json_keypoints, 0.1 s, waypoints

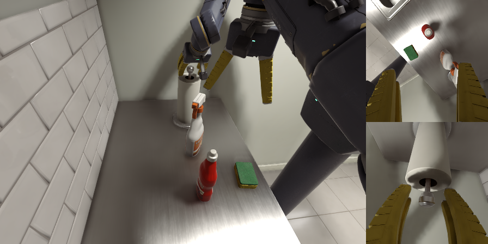R 551 -266 1177, 8 -60 -79, 99 13 0, 65. L 476 76 1272, 0 0 -100, 90 -44 0, 110. Camera 641 435 1486, -8 -76 -65, -100 6 5
{"right": {"points": [541.5, -193.9, 1271.8, 508.9, -271.7, 1176.6, 592.9, -261.0, 1176.7]}, "left": {"points": [475.6, 75.4, 1391.5, 534.5, 47.3, 1271.7, 417.6, 103.9, 1271.4]}}

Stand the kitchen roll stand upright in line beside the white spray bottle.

{"right": {"points": [540.1, -188.0, 1280.1, 507.9, -265.4, 1184.5, 591.2, -254.8, 1184.7]}, "left": {"points": [476.0, 74.8, 1391.3, 534.6, 46.9, 1271.3, 417.8, 103.5, 1271.4]}}
